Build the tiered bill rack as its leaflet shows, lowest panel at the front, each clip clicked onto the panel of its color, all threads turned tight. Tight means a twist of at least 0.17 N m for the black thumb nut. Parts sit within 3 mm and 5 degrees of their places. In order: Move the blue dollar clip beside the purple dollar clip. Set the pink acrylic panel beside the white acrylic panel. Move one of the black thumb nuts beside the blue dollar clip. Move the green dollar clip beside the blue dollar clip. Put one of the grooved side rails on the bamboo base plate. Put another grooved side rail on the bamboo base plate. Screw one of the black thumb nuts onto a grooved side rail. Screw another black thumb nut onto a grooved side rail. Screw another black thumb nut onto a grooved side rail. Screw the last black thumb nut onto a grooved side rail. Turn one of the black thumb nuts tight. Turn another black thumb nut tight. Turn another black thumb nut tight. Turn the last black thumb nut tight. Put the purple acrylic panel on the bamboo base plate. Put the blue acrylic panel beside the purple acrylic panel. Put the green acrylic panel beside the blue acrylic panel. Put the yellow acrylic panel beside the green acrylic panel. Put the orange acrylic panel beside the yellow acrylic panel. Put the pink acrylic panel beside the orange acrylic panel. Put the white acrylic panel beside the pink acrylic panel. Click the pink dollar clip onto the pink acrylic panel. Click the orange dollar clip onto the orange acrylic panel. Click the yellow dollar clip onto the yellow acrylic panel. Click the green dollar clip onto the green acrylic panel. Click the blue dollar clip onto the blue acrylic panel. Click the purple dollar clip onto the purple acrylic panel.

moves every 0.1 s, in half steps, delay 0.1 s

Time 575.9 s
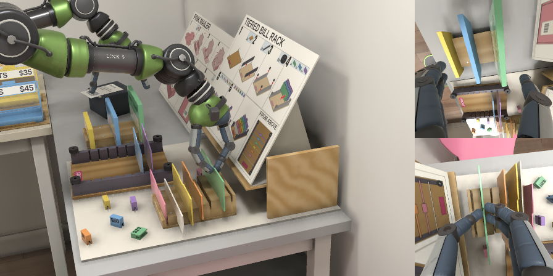C524 R496644539503594465403493475001t500491646i512508647m488508647e404561518 L433630640500600500600500501126t500575645i512426646m488426647e335578605

R496478500t500511494i500492495m500491495
R494452501t500519489i500486492m500486492
R492426503t500519489i500485492m500485492
R482398512502502500500i500485493m500484492
R471380521502504502500
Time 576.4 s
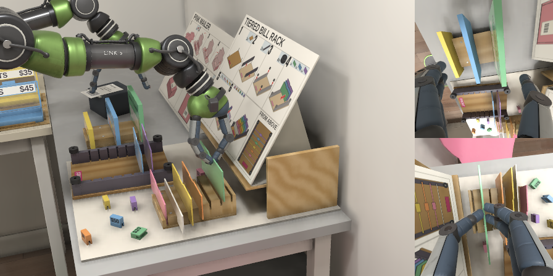C524 R495636539503594466403494475000t500493644i512507646m488507646e400564516 L433630640500600500600500501126t500575645i512426646m488426647e335578605

R451380536502504502500
R433392552
R411420570
R399444580500500504500
R388470589
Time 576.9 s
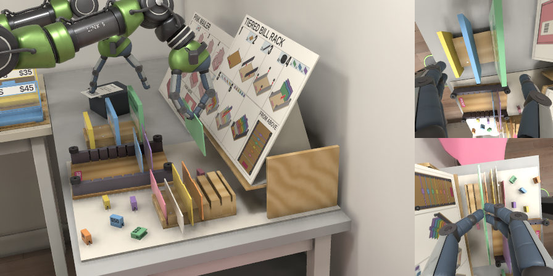C524 R485614548502594467403494476000t500493644i512507646m488507646e393568517 L433630640500600500600500501126t500575645i512426646m488426647e335578605

R384486593501502504500
R382496594
R382500594501502504500
R388508589501502504500
R400518578
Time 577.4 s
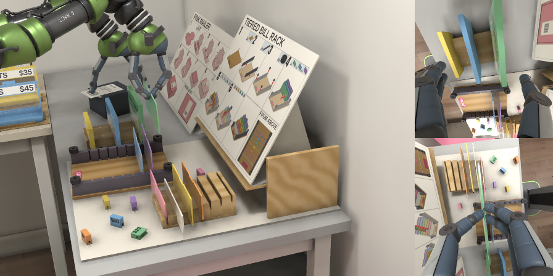C524 R460611568500595467403492477000t500493644i512507646m488507646e382570522 L433630640500600500600500501126t500575645i512426646m488426647e336578605

R424536561502502502500
R447556542502502502500
R471578523502502502500
R485594508
R494596499
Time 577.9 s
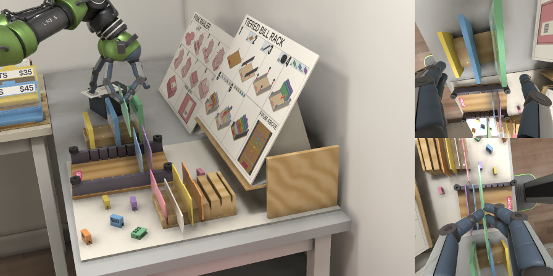C524 R444622582497595468403490478000t500493644i512507646m488507646e377570526 L433630640500600500600500501126t500575645i512426646m488426647e336578605

R498586498
R498566498
R498546498
R498528498
R498514498
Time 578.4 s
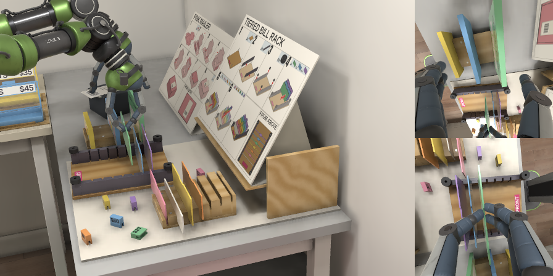C524 R444638582497595468403490479000t500493644i512507646m488507646e378570527 L433630640500600500600500501126t500575645i512426646m488426647e336578605

hold
hold
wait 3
R499500496
hold
hold
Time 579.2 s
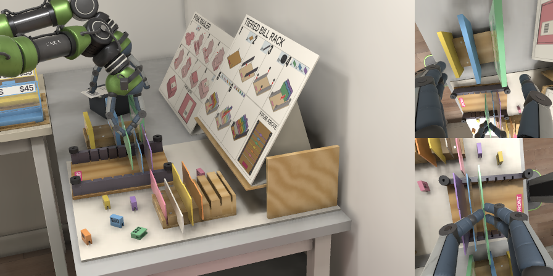C524 R444640582497595468403490478000t500493644i512507646m488507646e378570526 L433630640500600500600500501126t500575645i512426646m488426647e336578605

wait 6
R500500498502502502500
R502502496504504502500
R502504496504504502500
R500506496
R500508498
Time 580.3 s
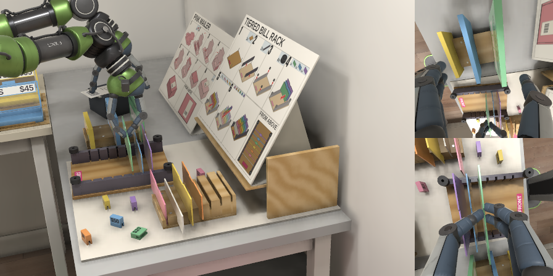C524 R444640582495595470403489480000t500493644i512507646m488507646e378570526 L433630640500600500600500501126t500575645i512426646m488426647e336578605

R498508498
R498508498
R498506498t500517492i500484493m500483492
R499504496
R501502494
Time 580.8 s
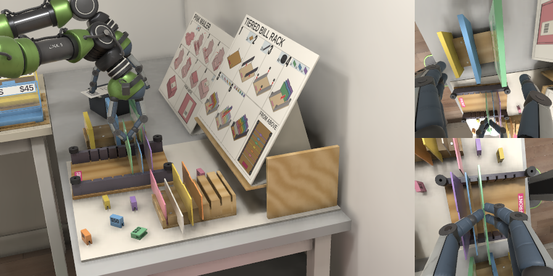C524 R444642582495595470403489480000t500493644i512507646m488507646e379570527 L433630640500600500600500501126t500575645i512426646m488426647e336578605

hold
R499500496
R498502498498500500500
R498506500496500500500
R498506502494500499500
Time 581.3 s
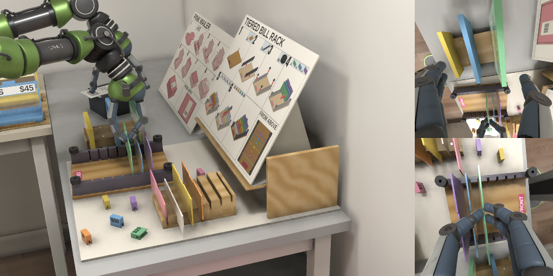C524 R444643581495595469403489480000t500492645i512507646m488507646e379569527 L433630640500600500600500501126t500575645i512426646m488426647e336578605

R498506502
R498504504496500498500
R498504502
hold
hold
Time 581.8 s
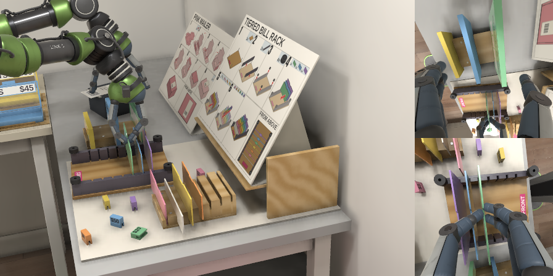C524 R444645582496594466403489481000t500492645i512507646m488507646e380568529 L433630640500600500600500501126t500575645i512426646m488426647e336578605

hold
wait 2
R498502498500500496500
R496506498501500488500
R494512497505500476500
R492514497508500467500
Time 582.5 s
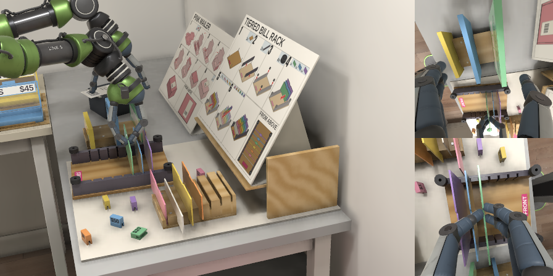C524 R444646582502594467402495481000t500492645i512506646m488507646e378569528 L433630640500600500600500501126t500575645i512426646m488426647e336578605

R492514497511500459500
R492514497512500455500
R492514497509500457500
R494512497509500463500t500519490i500487494
R496510498507500473500
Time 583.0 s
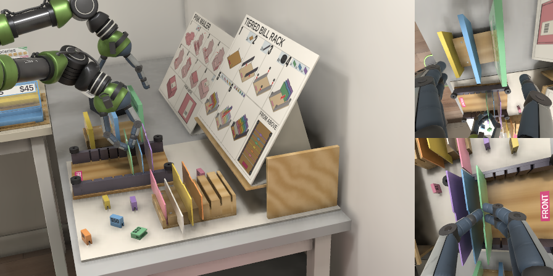C524 R443649582528592473405524481000t500491645i512505646m488507646e371573522 L433630640500600500600500501126t500575645i512426646m488426647e336578605

R496508498504500480500
hold
hold
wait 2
R496498498t500510495i500494497m500491496
R495496495t500501500i500500501m500500501
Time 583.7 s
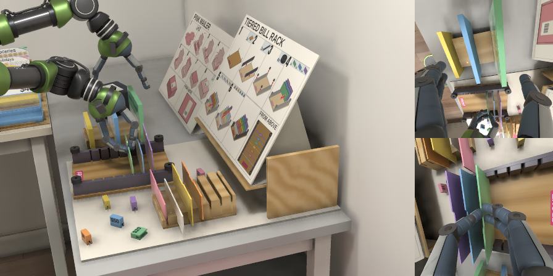C524 R443650582538589476408534482000t500491646i512505646m488507646e368574521 L433630640500600500600500501126t500575645i512426646m488426647e336578605

R495490495t500499500i500502500m500502500
R497478496t500498500i500503500m500503500
R499456496t500497499i500504499m500504499
R503436492t500496499i500506500m500505500
R513428477i500506500
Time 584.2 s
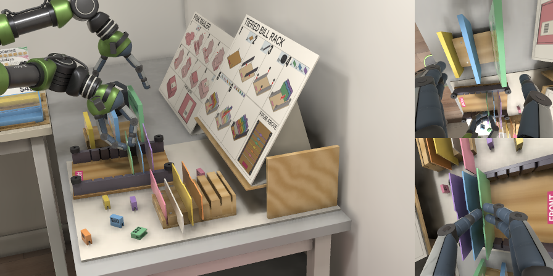C524 R443647581538589476408534482004t500488646i512507646m488510646e367575519 L433630640500600500600500501126t500575645i512426646m488426647e336578605

R527434459t500498500i500505501
R544454435500498500500
R561476415
R571496400498496500500
R576506392
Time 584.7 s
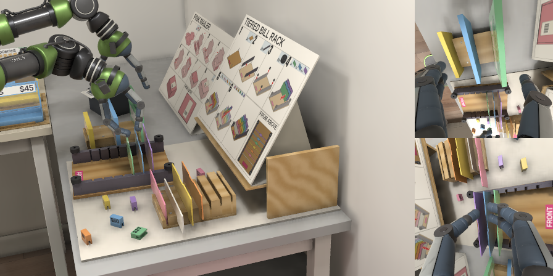C524 R451635570538589476408534481012t500484646i512513646m488514647e365577508 L433630640500600500600500501126t500575645i512426646m488426647e336578605

R576512388498496498500
R578512389
R576514388498496498500
R576512392
R566514405
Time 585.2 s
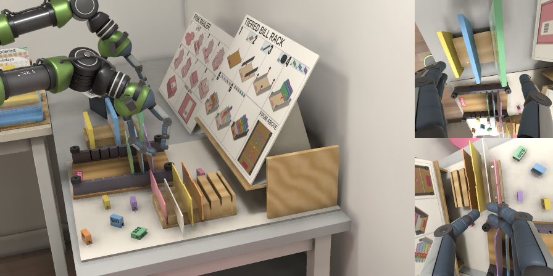C524 R467637548539589476408534479012t500484646i512513646m488514647e364578502 L433630640500600500600500501126t500575645i512426646m488426647e336578605

R554516422498498498500
R537516446
R522516466
R508512485
R503508494
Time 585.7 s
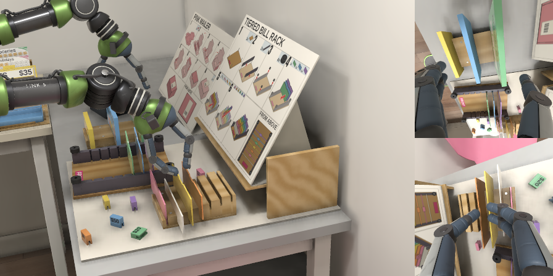C524 R479641532540589476409534477012t500484646i512513646m488514647e367578501 L433630640500600500600500501126t500575645i512426646m488426647e336578605

hold
hold
R498498500
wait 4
R498498500
hold
hold
hold
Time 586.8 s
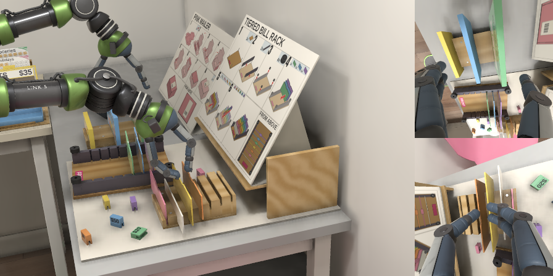C524 R479642532540588476409535477012t500484646i512513646m488514647e367578501 L433630640500600500600500501126t500575645i512426646m488426647e336578605

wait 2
R498500500
hold
R498502500
R496504500
R496512500
R494520497
R494524497
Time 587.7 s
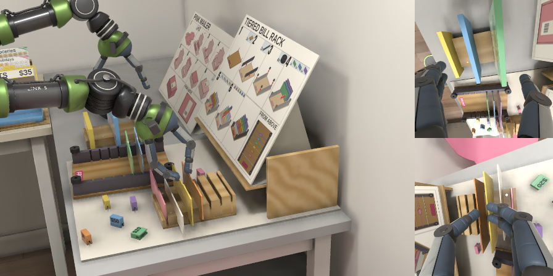C524 R478644532540588476409535477012t500484646i512513646m488514647e367578501 L433630640500600500600500501126t500575645i512426646m488426647e336578605

R494524497
R496520500
R498520500
R498516500
R498512498
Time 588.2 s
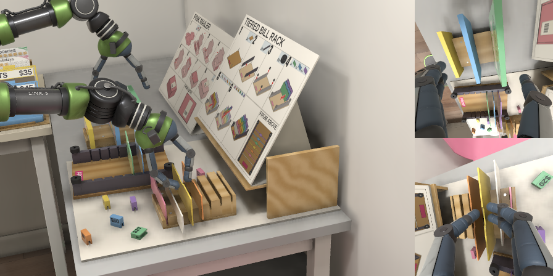C524 R478649532540588476409535477012t500484646i512513646m488514647e368578501 L433630640500600500600500501126t500575645i512426646m488426647e336578605

R498506500
hold
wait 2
R500500498t500505500i500496500m500495500
hold
Rt500505500i500495500m500495500
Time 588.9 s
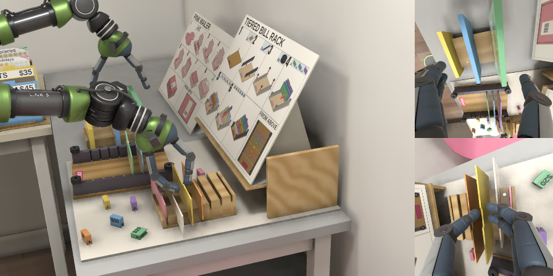C524 R478650532540588476409535477009t500486646i512512646m488512647e369578502 L433630640500600500600500501126t500575645i512426646m488426647e336578605

R500498500t500505500i500495500m500495500
Rt500501500i500495500m500499500
R500498500500500502500i500495500
R500496498499500506500t500508496i500496498m500493497
R500492498497500512500t500517492i500491495m500487494
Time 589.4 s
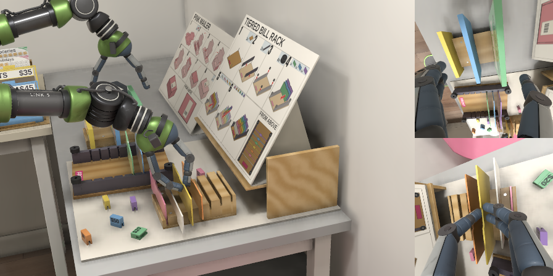C524 R478650532539589476409534477002t500489646i512506647m488510647e369577502 L433630640500600500600500501126t500575645i512426646m488426647e336578605

R502486500493500521500t500522488i500487492m500482491
R504484500490500533500
R506482503489500539500t500519490i500486493
R506480503489500541500
R504480502489498539500t500517491i500485493
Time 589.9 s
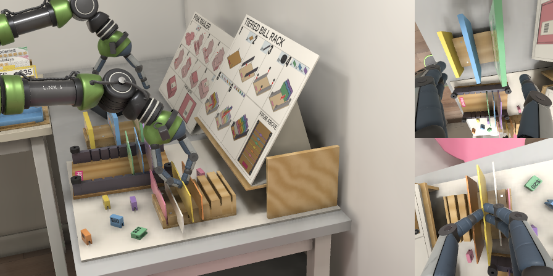C524 R479648532520593470404513476000t500493644i512507646m488508646e378575506 L433630640500600500600500501126t500575645i512426646m488426647e336578605

R502478502492498535500
R500474500495500524500
R498466500
R492450503
R487430510
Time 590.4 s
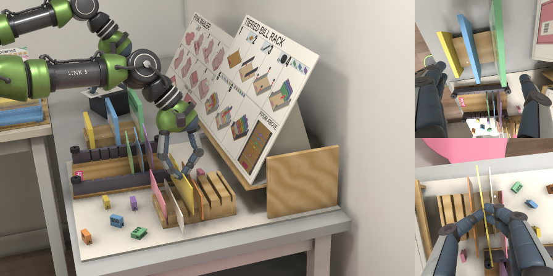C524 R479644532502594466403493475000t500493644i512507646m488508646e384573509 L433630640500600500600500501126t500575645i512426646m488426647e336578605

R472420529500502500500
R456424549502502500500
R437442573502504500500
R423464589i500484492m500483492
R413482600502504500500
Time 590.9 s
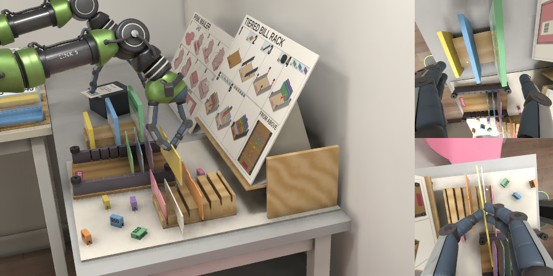C524 R471628542502594467403494476000t500493644i512507646m488508646e379574510 L433630640500600500600500501126t500575645i512426646m488426647e336578605

R409492604
R408496606502502498500
R408498606502502500500
R411502602504504500500
R416506596
